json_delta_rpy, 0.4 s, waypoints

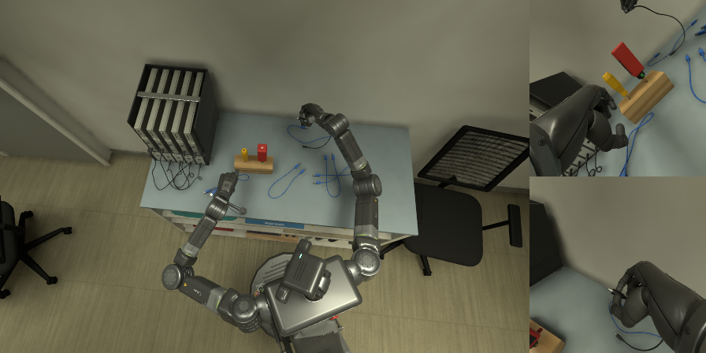R 703 -254 271, 26 42 -87, 95 -29 14, 0, tips 18 36 106, 19 55 108, 7 45 63, -10 42 56, -22 42 51. L 581 107 131, 38 -19 -91, -71 57 -42, 18, tips 17 -24 107, 17 -70 108, 7 -44 74, -10 -40 66, -22 -40 59. Base. Camera 120 141 1354, 33 -13 -93, -35 -94 1

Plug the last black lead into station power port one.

{"right": {"position": {"x": 1.5, "y": 9.8, "z": 109.6}, "rotation": {"roll": 9.5, "pitch": -6.2, "yaw": -3.1}, "thumb": {"thumb_x": 1.6, "thumb_y": 12.1, "thumb_z": -6.3}, "index": {"index_x": 2.9, "index_y": -11.4, "index_z": -7.6}, "middle": {"middle_x": 0.0, "middle_y": 0.1, "middle_z": 0.0}, "ring": {"ring_x": -0.1, "ring_y": 0.2, "ring_z": -0.2}, "little": {"little_x": 0.5, "little_y": -0.3, "little_z": 0.2}}, "left": {"position": {"x": 0.0, "y": 0.3, "z": 0.1}, "grip": 0.18, "thumb": {"thumb_x": -0.1, "thumb_y": 0.2, "thumb_z": 0.0}, "index": {"index_x": -0.3, "index_y": 0.0, "index_z": -0.1}, "middle": {"middle_x": 0.0, "middle_y": 0.0, "middle_z": 0.1}, "ring": {"ring_x": -0.1, "ring_y": 0.3, "ring_z": -0.2}, "little": {"little_x": 0.8, "little_y": -0.1, "little_z": -0.5}}, "base": {"forward": 0.5, "left": 0.7, "turn_left": 0.0}}
